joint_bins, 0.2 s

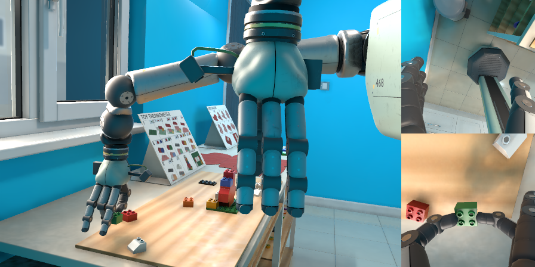R joints 86 4 -119 34 -69 20 47, 694 -158 51, 2 -1 -100, 21 98 -1, 25, tips 0 -24 130, 23 88 141, 0 19 131, -23 86 141. L joints 139 59 -125 133 -80 22 -111, 395 292 278, 0 0 -100, 0 -100 0, 126, tips 0 76 145, 23 -74 147, 0 -74 147, -23 -74 147. Torso joints 745. Base. Camera 443 691 373, 6 -99 -12, -100 -6 5

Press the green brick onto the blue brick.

141 164 145 190 122 104 124 20 128 128 128 128 128 128 128 128 128 128 125 129 128 128 128 128 128 128 128 255 128 128 128 128 128 128 128 128 128 128 128 128 128 128 128 128
